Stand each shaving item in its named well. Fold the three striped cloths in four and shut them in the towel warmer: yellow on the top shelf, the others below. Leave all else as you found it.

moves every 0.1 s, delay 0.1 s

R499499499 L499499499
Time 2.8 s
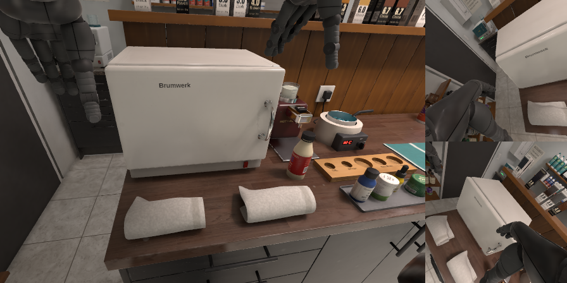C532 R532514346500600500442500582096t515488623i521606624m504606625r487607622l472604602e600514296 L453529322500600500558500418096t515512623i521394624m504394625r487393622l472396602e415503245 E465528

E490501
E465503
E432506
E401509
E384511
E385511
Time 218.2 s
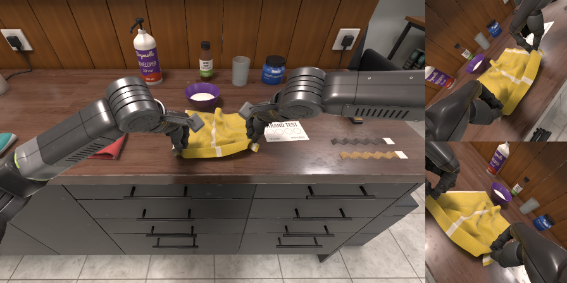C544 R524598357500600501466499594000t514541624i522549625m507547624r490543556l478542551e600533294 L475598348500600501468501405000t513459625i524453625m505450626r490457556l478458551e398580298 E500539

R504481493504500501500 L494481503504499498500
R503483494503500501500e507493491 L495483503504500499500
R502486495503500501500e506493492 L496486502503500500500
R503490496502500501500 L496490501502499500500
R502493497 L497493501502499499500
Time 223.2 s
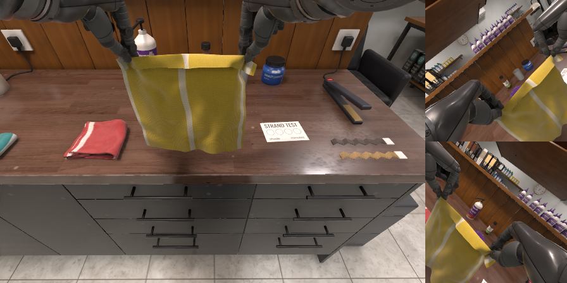C544 R511537346487592537467461586000t514541624i522550625m507547623r490543556l478542551e600511280 L458537345511592537472539412000t513459625i524453625m505450625r490457556l478458551e389555296 E500539

hold
hold
hold
hold
hold
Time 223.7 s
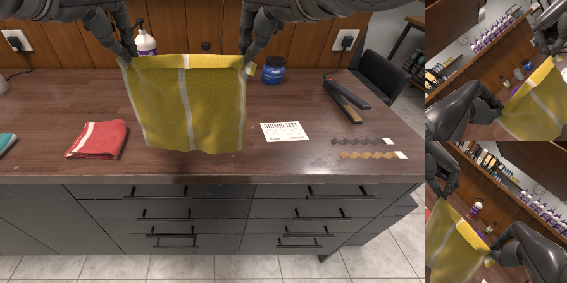C544 R511537346487592537467461586000t514541624i522550625m507547623r490543556l478542551e600511280 L458537345511592537472539412000t513459625i524453625m505450625r490457556l478458551e389555296 E500539

hold
hold
R501499499
R501500496 L499500496
R501502493 L499502493
R501504489 L500504489
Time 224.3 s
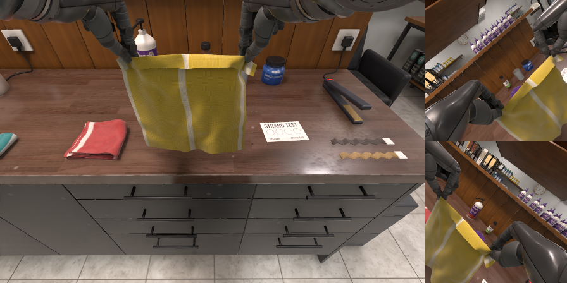C544 R511537346487592537467461586000t514541624i522550625m507547623r490543556l478542551e600511280 L458537345511592537472539412000t513459625i524453625m505450625r490457556l478458551e389555296 E500539

R501505486 L500506487
R501506484 L500508486
R501508486500501500500 L500510487
R501511494 L499512496
R501514504 L499513506
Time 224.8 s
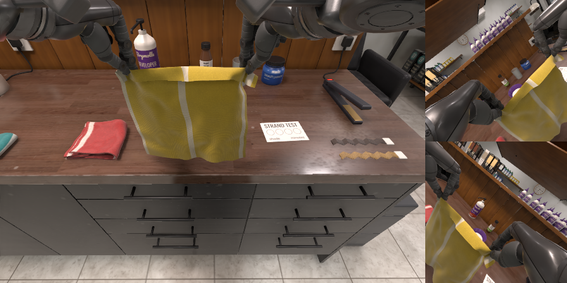C544 R511540340487592537468461586000t514541624i522550625m507547623r490543556l478542551e602511279 L459540339511592537472539412000t513459625i524453625m505450625r490457556l478458551e387557295 E500539

R501514511499500500500 L499514512
R500513514e498504506 L499513514499500500500
R500513514499500500500 L499512514
R501512513 L499512514
R501512514499500500500 L500512513499500500500
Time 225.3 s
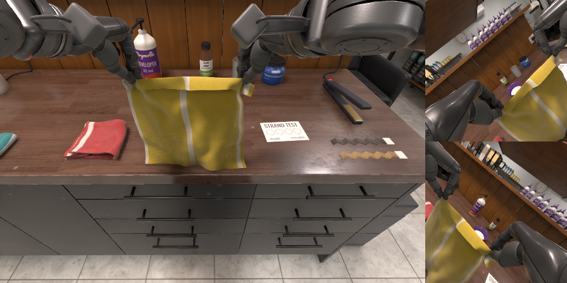C544 R511547344487592536468462587000t514541624i522550625m507547623r490543556l478542551e601513281 L458547344511593536472538412000t513459625i524453625m505450625r490457556l478458551e386561293 E500539

R501512514 L500512514
R501512515499500499500 L500512514499500501500
R501512514499500499500 L499512514
R500511514499500499500 L499511514499500500500
R500512514499500500500 L499511514499500500500
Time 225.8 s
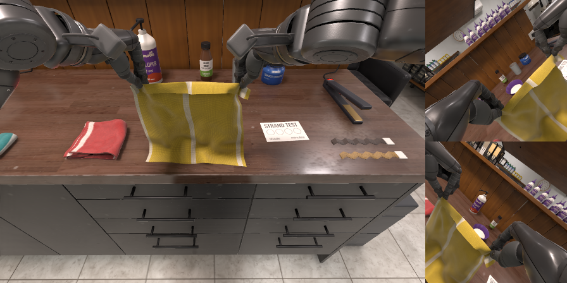C544 R511553352488593534468464587000t514541624i522550625m507547623r490543556l478542551e600517286 L458553352511593535472536411000t513459625i524453625m505450625r490457556l478458551e387565294 E500539

R501512515499500500500 L499512514499500501500
R501512515e495504507 L499512514499500501500
R501511515499500499500 L500512514
R501511514499500499500 L499512514499499500500
R501512514 L499512514
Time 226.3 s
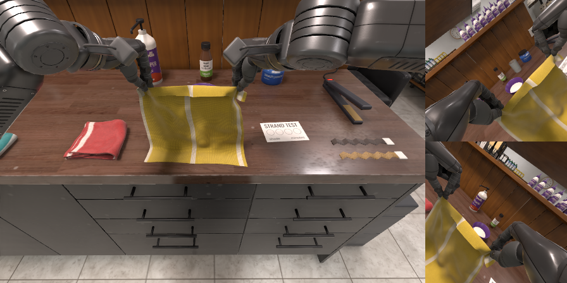C544 R511559359488594532467466588000t514541624i522550625m507547623r490543556l478542551e597519289 L458560359510594533472534410000t513459625i524453625m505450625r490457556l478458551e388568294 E500539

R501512514499500500500 L499512515499500501500
R501512514498500500500 L500512514
R501512514 L500512514498500501500
R500512515499500499500 L499512514
R501512515 L499511514499500500500e502502502
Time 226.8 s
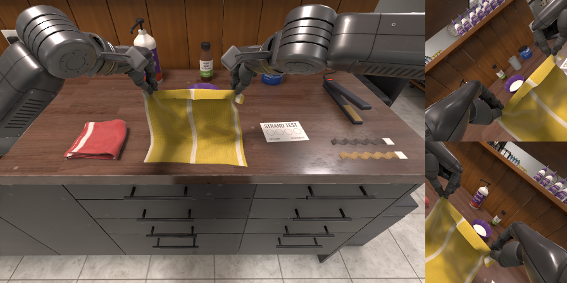C544 R511566366489595530467468589000t514541624i522550625m507547623r490543556l478542551e595523293 L458566366509595530472532410000t513459625i524453625m505450625r490457556l478458551e390571295 E500539

R501510513499500500500 L499510512
R501509510499500500500e494502505 L499508510499500500500
R501505507e494500504 L500506507
R501503504 L499504504
R501502502
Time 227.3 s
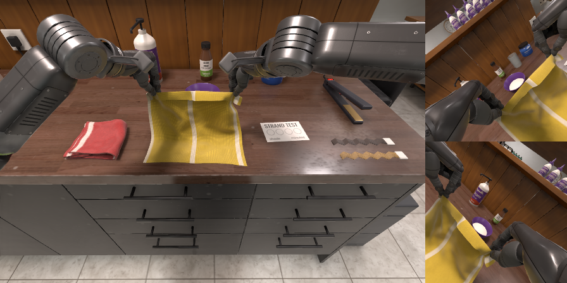C544 R510571372489595528467470589000t514541624i522550625m507547623r490543556l478542551e592524296 L458571372509595528471530409000t513459625i524453625m505450626r490457556l478458551e391572296 E500539

L499500501
hold
hold
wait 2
R501503499499500500500 L500503500499500501500
R501507500498500499500 L499506500
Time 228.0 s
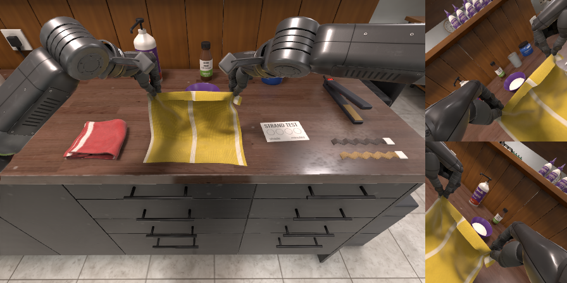C544 R510571373489595528467470589000t514541624i522550625m507547623r490543556l478542551e591525296 L458571373509595529471530409000t513459625i524453625m505450626r490457556l478458551e391572296 E500539

R501511500497500499500 L499510501498500501500
R500514500497500499500 L499513502497500502500
R500516499496500498500 L499517502496500502500
R500518498496500498500 L499518500495500502500
R500518495496500498500 L499518497495499502500
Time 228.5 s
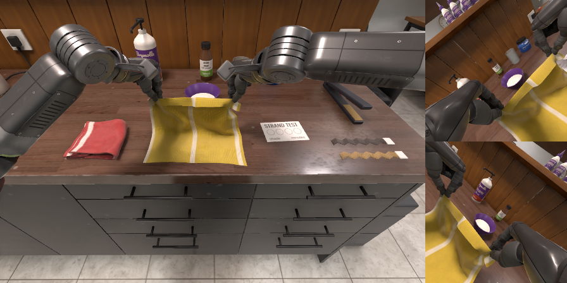C544 R510577373491597524466475591000t514541624i522550625m507547623r490543556l478542551e590527298 L457577374507597525471526408000t513459625i524453625m505450626r490457556l478458551e392573296 E500539

R500517492496500498500 L499517494495499502500
R500515488495500498500 L499516490495500502500
R500514486495500498500e498500501 L499514487495500502500
R500512485495500498500e500500500 L499513486496500502500
R500511485496500498500e499499500 L499512485496500501500
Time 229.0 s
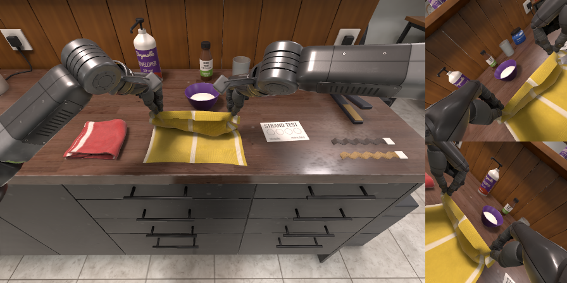C544 R510585369494599516466483592000t515541624i522550626m507547623r490543556l478542551e589529299 L457585370504599516471517406000t513459625i524453625m505450626r490457556l478458551e392576295 E500539

R500511485495500499500 L498511485495500501500
R500512484495500498500 L499511484495500502500
R500510484495500498500i497483492 L499511484495500502500
R500510483495500498500 L499510484495500502500
R499509482495500498500 L499509484495500502500
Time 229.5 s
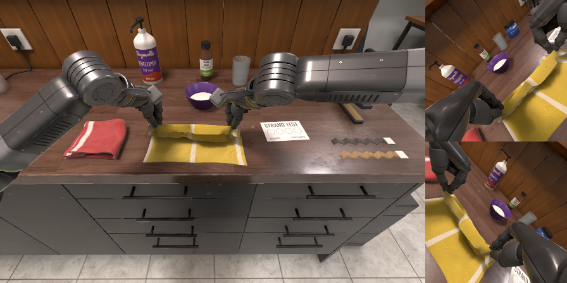C544 R509591361497600508465491593000t515541624i522550626m507547624r490543556l478542551e589528299 L457591362502600509470509405000t513459625i524453625m505450626r490457556l478458551e390578293 E500539

R499509483495500498500 L499509483495500502500
R499509483495500498500 L499509483494500502500
R500509483495500498500 L499509483494500501500
R500507485496500499500e499498500 L499507485495500501500
R500505488497500499500 L499506487496500501500
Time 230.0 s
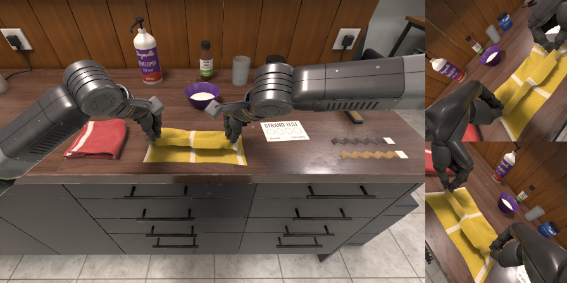C544 R509596352501600499466501594000t515542624i523550626m507547624r490543556l478542551e589529300 L456596354499600500470500405000t513459625i524452625m505450626r490457556l478458551e389579292 E500539

R500503491497500499500 L500504491
R501504493 L500504493498500501500
R501501496
hold
hold
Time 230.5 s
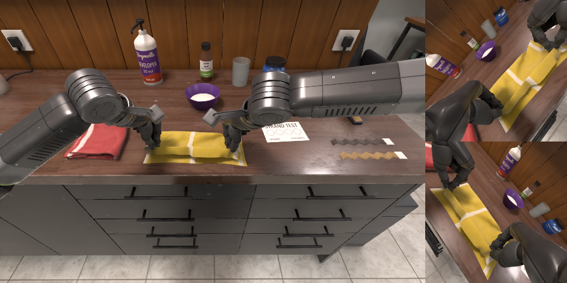C544 R509599349502600495466505594000t515542624i523550626m507547624r490543556l478542551e588529300 L456599350498600495471495405000t513459625i524452625m505450626r490457556l478458551e388580291 E500539

hold
R501500499499499499500t503524489i497486494m498493496r500500501l500500501 L500500499499500500500t505474488i497509496m500512493r500500501l500500501
R501501500498499499500t501507496i501500499m499504499r500498503l500500503 L500501499498500501500t503492495i499496500m501499497r500502503l501502502
R500502500497500499500t500487500i502515501m501518502r500498506l501498506 L500502499497501501500t502512499i501483501m501484499r500501505l500501504
R500501500497500499500t500480501i501520500m500523502r500498508l501498507 L500502500497501501500t501520500i500478502m499480500r500501505l500502505
R500500500t500478501i500520499 Lt501522501i500478499m500481501r500501504
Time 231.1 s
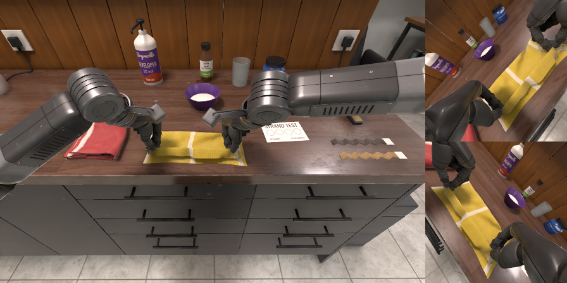C544 R509600348503600493465508593000t515541623i524555626m507553623r490541559l478541554e588529301 L456600350497600493470492405000t515460623i524447626m506445624r490459559l478460553e388580291 E500539

Rt500489500i499510499m499510500r500500504l500499503 Lt500512501i499488499m500491501r500500502l500500502
Lt500503500i499496499m500498500r500500502l501500502
Ri500499500 Lr500500502
Li500501500r500500502l501500502
Lr500500502
Ll500500501
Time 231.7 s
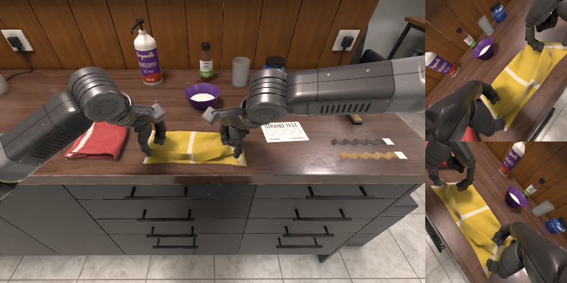C544 R509600349504600491465510593036t515521624i524572625m507572625r490540566l478539559e587529301 L456600350497600491470490405036t515479624i523428625m506428625r490459565l479461559e389580292 E500539

Lr500501501
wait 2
R500500500500501500500t500504500i500495500m500495500 L500500497501499500500t500495500i500505500m500505500
R500501502501502501500 L499500495502498499500
R499502503501502501500t500504500i500495500 L498500494503498499500i500505500m500505500
R499502502501502501500t500503500i500495500m500495500 L498500494503498499500t499496500i500505500m500505500
R500501501t500503500i500495500 Li500505500m500505500
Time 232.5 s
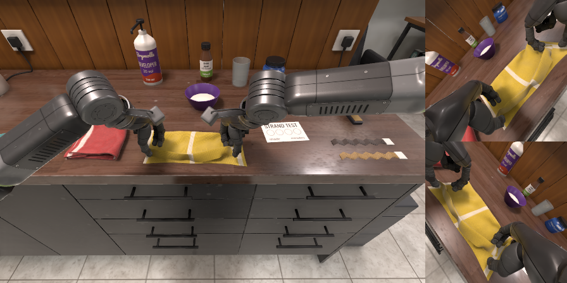C544 R508601350503600492467509594027t515525624i524567625m507568625r490540566l478539559e587530301 L455601349498600493472493404026t516474624i523433626m506433625r490460566l478461559e387580290 E500539

Rt500503500i500495500m500495500 Lt500496500i500506500m500505500
Rt500503500i500495500m500495500 Lt500496500i500506500m500505500
Rt500503500i500495500m500495500 Lt500496500i500506500m500505500
R500499499t500504500i500495500m500495500 Lt500496500i500506500m500505500
Rt500504500i500494500m500495500 Lt500496500i500506500m500506500
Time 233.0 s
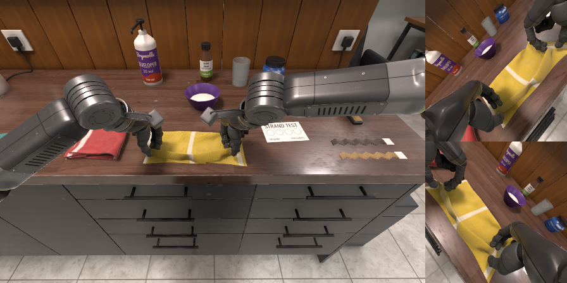C544 R508601350502600492468508594015t515529624i524559626m507560625r490540566l478539559e587530302 L455601348498600495473494404012t515469624i523442626m506441626r490460566l478461559e387581289 E500539

Rt500504500i500494500m500495500 Lt500496500i500506500m500506500
Rt500504500i500494499m500495500 Lt500496500i500507499m500506500
Rt499504500i500494499m500495500 Lt500495500i500506498m500506499
Rt499504500i500495499m500495500 Lt500495500m500506500
Rt500504500m500495500 Lt500494500
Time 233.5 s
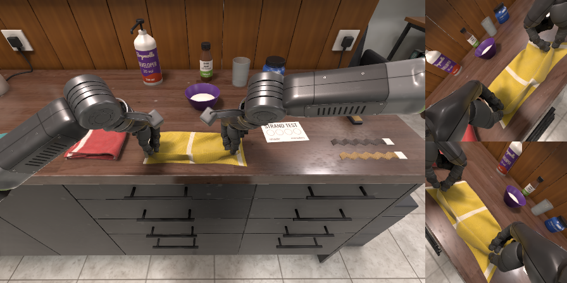C544 R508601350502600492468508594001t515535624i524550625m507552625r490540566l478539559e586530302 L455601348498600495473494404000t515463625i524451625m506449626r490460566l478461559e387581289 E500539

Rt500504500m500496500 Lt500493499
Rt500505500 Lt501490497i498503499m499506497
Rt500506500 Lt502479492i497508497m498511493r500500497l501500498
Rt500507499 Lt503470486i495513494m498516490
Rt500508499 Lt504469485i495515493m499516490r500500497l501500497
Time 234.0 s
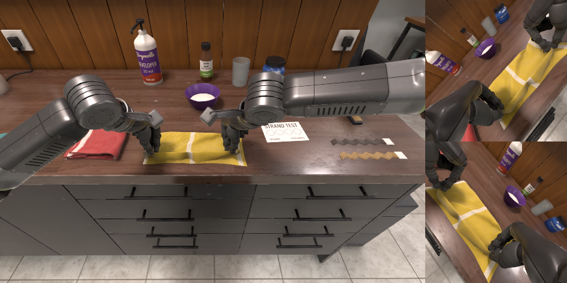C544 R508601350502600492468508594000t515538625i525549625m507548626r490540566l478539559e586530302 L455601348498600495473494404000t515462625i524450625m505451627r490460565l479461559e387581289 E500539

Rt500508499 Lr500500497
Ri498498500m499498499 Lr500500497l501500498
Rt501515494i497493497m499492496r500500499l500500499 Lr500500497l500500498
Rt503526489i495486494m498487493r500500497l501500497 Lt503471486i495513494r500500497l500500498
Rt504534484i494483492m497485490 Ll500500498
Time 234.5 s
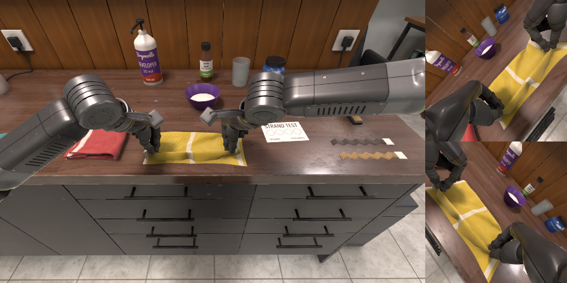C544 R508601350502600492468508594000t515541626i524550626m507548626r490540566l478539559e586530302 L455601348498600495473494404000t515460624i525451625m507452626r490460561l479461555e387581289 E500539

Rt503534485m497486491r500500497l501501497 Lr500499498l500499498
Ri494487494r500500497l501501497 Lr500499498l500499498
hold
Rt503530486r500500497l500500498 Lr499499499l500499499
Rl500500498 Ll500499499
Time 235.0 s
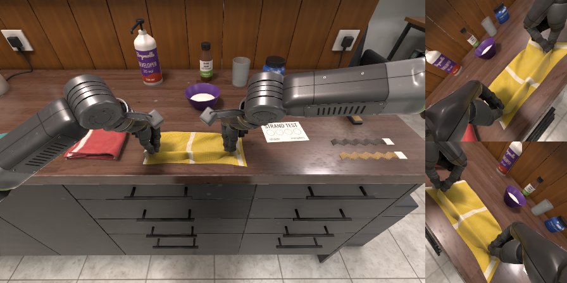C544 R508601350502600492468508594000t516545625i526549625m506546625r490540560l479540554e586530302 L455601348498600495473494404000t515460624i525451625m507452626r490459557l479460552e387581289 E500539

Rr500501497l500500498 L500499499500499500500r500499499
R501497499499501499500l500501498 L500498499499499500500r500498499
R501496498498501499500 L500497499498499500500
R501494497497501499500r499501499 L500495499497499501500
R502494497496502499500l500501499 L500494500496498501500
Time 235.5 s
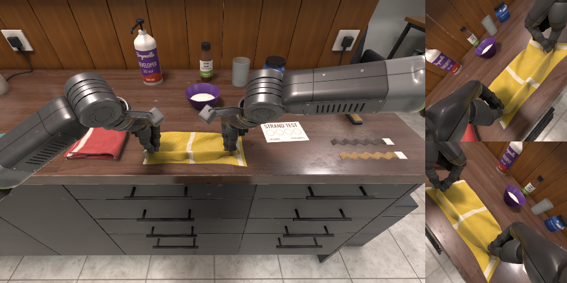C544 R508601350503599490469510594000t516546625i526549625m506546625r491541557l479541552e586530302 L455600348498600493474492404000t515459624i525451625m507452626r490457556l478459551e387580290 E500539

R502493498496502498500r499501499 L501494500495498502500
R502493498495502498500r500501499 L501494499494498502500
R502492497495502498500r500501499 L500494499494498501500
R502494496495502499500 L500495499495498501500
R502496497495502498500 L500495499495499501500
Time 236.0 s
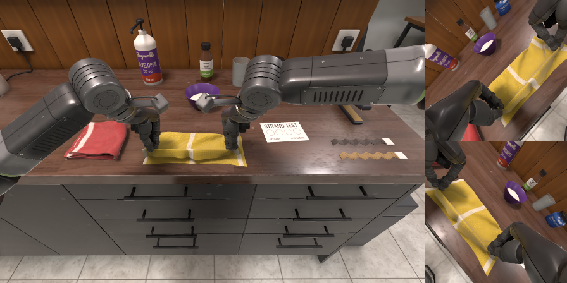C544 R509598348505598482473519594000t516548624i525546624m506546625r490542556l478542551e584528302 L455598348497598483478483404000t515459624i525451625m507452626r490457556l478459551e390578293 E500539

R501498497495501499500r500501500 L501497499495499501500
R500499497495501499500 L501498499494499501500
R501500497495501499500 L501499499494499502500
R501499497494501498500t499495500i499504501m500504500r500499503l501499503 L501499499495500502500
R501499498495500498500r500498506l501498505e494499502 L501499499495500501500
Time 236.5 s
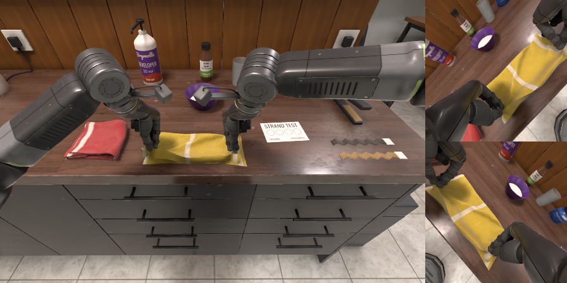C544 R510597347507596473475528593000t516548624i525547625m506546625r490543556l478542551e583528303 L455597348495596473480473406000t515459624i525451625m507452626r490457556l478459551e393576296 E500539

R501499498495500499500r500498507l500498506 L500499498494499501500
R501499498495501499500t501508497i497495498m500497498r500499502l500500502 L501499498494499501500e504494505
R501499497494501499500t501507497i498496498m499497498r500500497l500501498 L501499498495499501500
R501500497495501498500t501499500i500499500m499501501r500500497 L501500499495499501500e502490504
R501500497495501499500t501498500r500501498 L501500499494499501500
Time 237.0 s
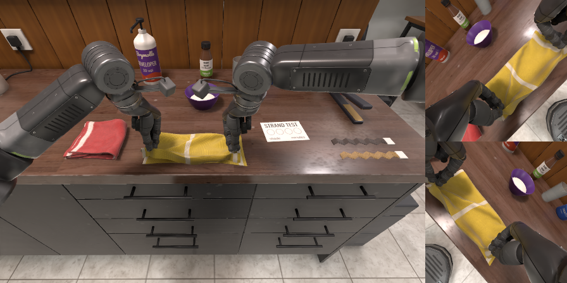C544 R510597346509593463477538590000t515548623i524550625m505549624r490541560l478540554e580528304 L455597347494593464482464409000t515459624i525451625m507451626r490457556l478459551e395574298 E500539

R501499497495501499500t500498500i500499500r500501500 L501499499494499501500e503489504
R501499498495501499500t500498500i500500499m500502501r500500501l500500501 L501499498494500501500
R501500497495501498500r500499502l500499502 L500499498495500501500e503489504
R501500497494500498500r500499502 L500500498495499501500
R501499497495500499500i501502501m499502501 L500499499495499501500e503490504
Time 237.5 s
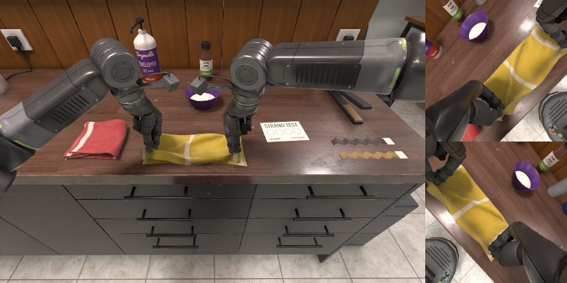C544 R510597345511589455480546586000t515546623i524549625m505549625r490541561l478540555e578529305 L455597346492589455484454413000t515459624i525451625m507451626r490457556l478459551e397569300 E500539

R501499498496501499500t500499499 L501499499495499501500
R501500498497501499500l501500500 L501499499497500501500e503491503
R501499499498500499500 L501499499498500501500e501491501
R501499499499500500500r500500499 Le500492501
Rm500502501
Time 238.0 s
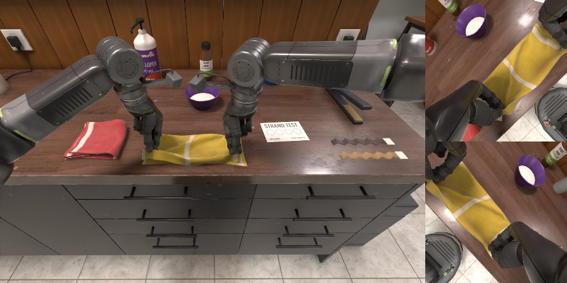C544 R510597344512586450481552583000t515545622i525550626m504549625r490541561l479540556e576530306 L455597346491586449485448416000t515459624i525451625m507451626r490457556l478459551e398565301 E500539

Rr500501499
R500498499500500500500
Rm500501500
hold
R501498498501500500500t500496500i502505501m500503500r500499501 L501500498
R501498498502499500500t500491501i501508501m500508501r500499503l500500502 L501501499501500500500
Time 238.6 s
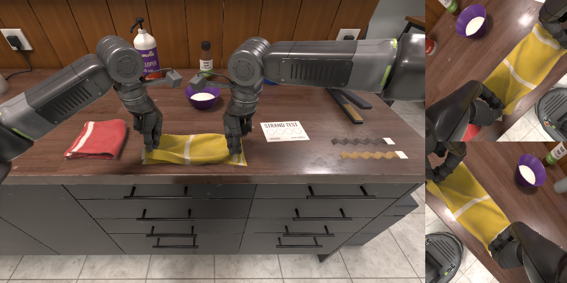C544 R510597344512585449481552583000t515545621i525550626m504551625r490541561l479540555e576530306 L455597346491586449485448416000t515459624i525451625m507451626r490457556l478459551e397564301 E500539

R501497498503499501500t500487502i502510501m500510501r500499505 L501503499503500499500
R500496498503499501500i502512502 L501504499504500499500
R501495498504499501500t500495501i501511501m501503500l500500502 L501505498504500499500
R501495497504498501500t500499500i500508500 L500505499504500499500
R501495497504498502500t500501500m501500499 L500505499504500499500
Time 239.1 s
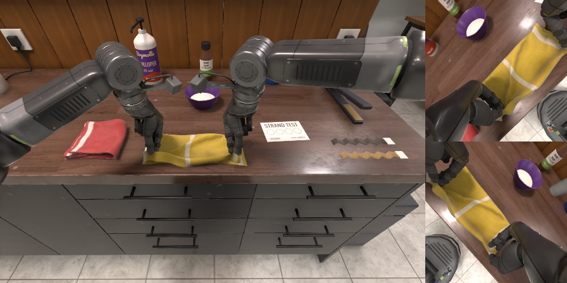C544 R511596343512588454479547586013t514532623i526559628m505561626r491540566l479539558e578529305 L456600346492588453484453413000t515459624i525451625m507451626r490457556l478459551e396565300 E500539

R501495497505498502500t500501501i499503499l500500501 L501503499505500500500
R501496497505499501500i499498498m501499500 L501502499505500500500
R501496497505499501500m501499500e504494496 L501500499505499499500
R501496497504499501500t500501501i499497499 L500500499504499499500
R501496497504499501500t500501500 L500500499504500499500
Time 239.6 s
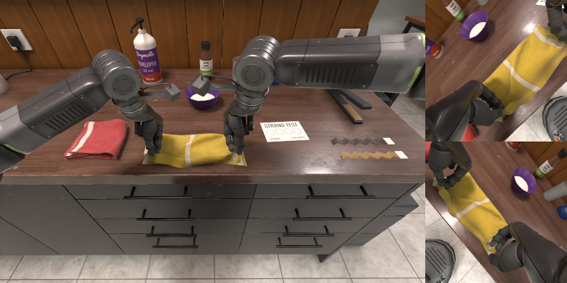C544 R511594343511592462475540589012t515533624i525560626m506560626r490540566l478539559e581527303 L456601346494592461485460410000t515459624i525451625m507451626r490457556l478459551e393567298 E500539

R501497497504499502500 L500500499504501499500
R501497497505499502500 L500499499505500499500
R501497497505499502500 L501499499505500499500
R501497497505499501500 L501499499505500499500
R501498497505499501500 L501500499504500499500
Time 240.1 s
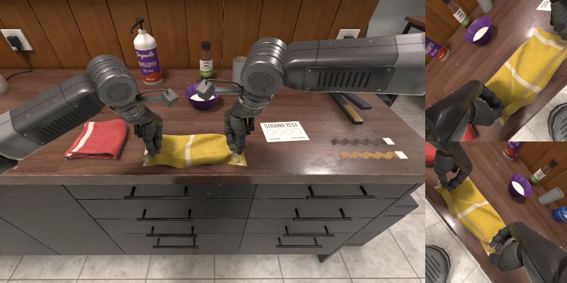C544 R511593342509595469473532591011t515534624i524560626m506560626r490540566l478539559e584526301 L456602347495595468484468407000t515459624i525451625m507451626r490457556l478459551e391568297 E500539

R501498497505499501500 L500500499504500499500
R501498498505499502500 L500500499505500500500
R502497497504499502500 L500499499505500500500
R502497497504499502500 L501499499505500499500
R501497497505499501500 L501499499504500499500
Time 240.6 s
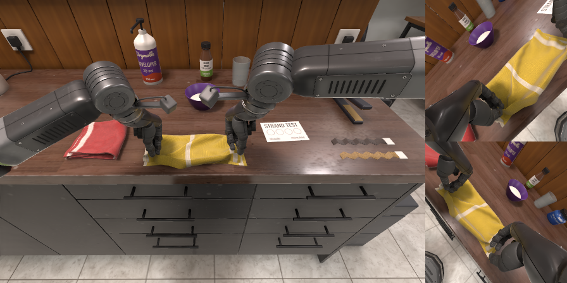C544 R511593341507597477470524593011t515534624i524559626m506560626r490540566l478539559e587525299 L456602347496597476483475405000t515459624i525451625m507452626r490457556l478459551e389569295 E500539

R501497497505500501500 L500500499504500499500
R501498497505500501500 L500500499505500499500
R501498497504499502500 L500500499505500499500
R501498497504499502500 L501499499504500500500
R501497498504499501500 L500499499504500500500
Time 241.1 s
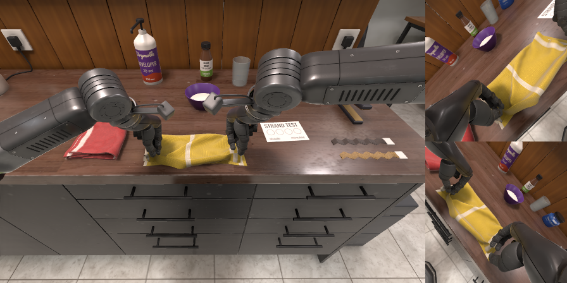C544 R512592341505599485469515594011t515534624i524559626m506560626r490540566l478539559e590525297 L456603347498599483483483403000t515459624i525451625m507452626r490457556l478459551e387570293 E500539

R501498498504499501500e501496497 L500499499504500499500
L500500499
R500498498502500501500 L500499499501500500500
hold
R501499499 L501499499
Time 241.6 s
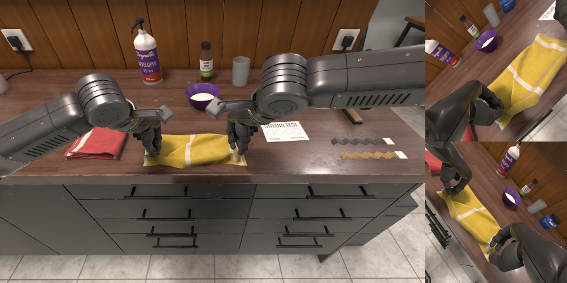C544 R512591341503599490468510594011t515534624i524559626m506560626r490540566l478539559e592524296 L456603348498599487483487402000t515459624i525451625m507452626r490457556l478459551e386571292 E500539

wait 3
Lt503476488i496510495m498512492
Lt501492496i499498500m499498497r500502503l500501501
Lt500512500i500484501m500481500r500501505l501502506
Lt500519501i500479501m500480500r500502506l501502508
Lt499521501i500482499m500480500
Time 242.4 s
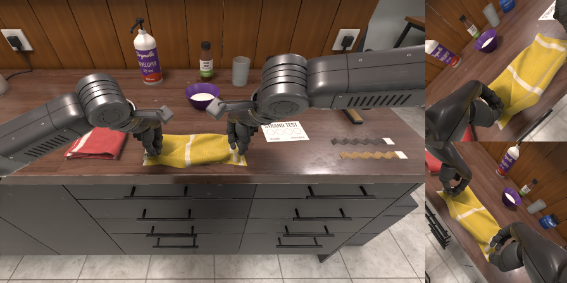C544 R512591341503600491468510594011t515534624i524559626m506560626r490540566l478539559e592524296 L456603348498599487483487402000t516459623i525446626m506446625r490459559l478460553e386571292 E500539

Lt500511500i499489499m500491500r500500502
Li499496500m500497500r500500502
Li499499500r500500502
Lr500500502
Lr500500502
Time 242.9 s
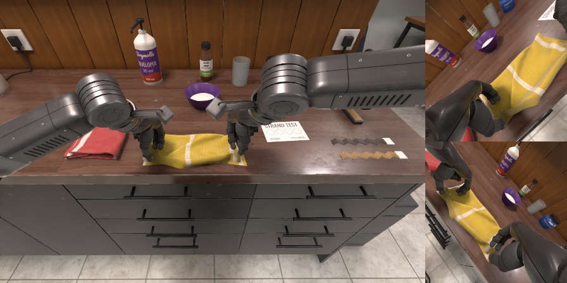C544 R512591341503600490468510594011t515534624i524559626m506560626r490540566l478539559e592524296 L456603348498599488483487402036t515479624i524428625m506428625r490459565l479461559e386571292 E500539

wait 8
R497500497501499500500t500498500i500503500m500502500 L500499499501501500500
R492501495502497500500 L501499499502503499500
R486502492503494501500 L501498499503505499500
R482503491504493502500 L501498498504507499500
R480504490505492502500 L500498498504508499500
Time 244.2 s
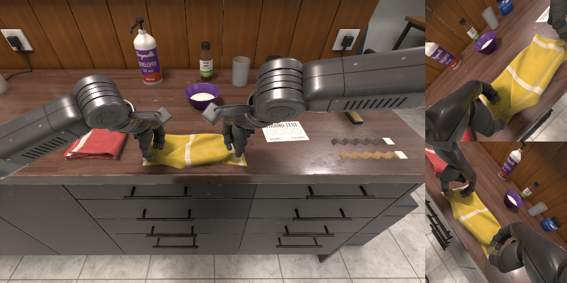C544 R509592339503600493464508593015t514532624i524562626m506562626r490540566l478539559e590524297 L456603348498599490479490403036t515479624i524428625m506428625r490459566l479461559e385571291 E500539

R480505490505492502500 L500498498504508499500
R480510491504493502500 L501498499504508499500
R481514493502495501500 L501498499504508499500
R484516495501496501500 L501499499503507499500
R487513497500497501500e487506508 L501499498503506499500
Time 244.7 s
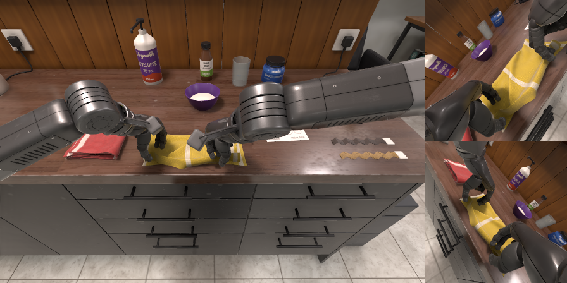C544 R498597336501600500453500588015t514532624i524562626m506562626r490540566l478539559e585527301 L456602348499600497466497406036t515479624i524428625m506428625r490459566l479461559e382572288 E500539

R491510497 L501499498502505499500
R494506498500499500500 L501498499502503499500
hold
L501499499
hold
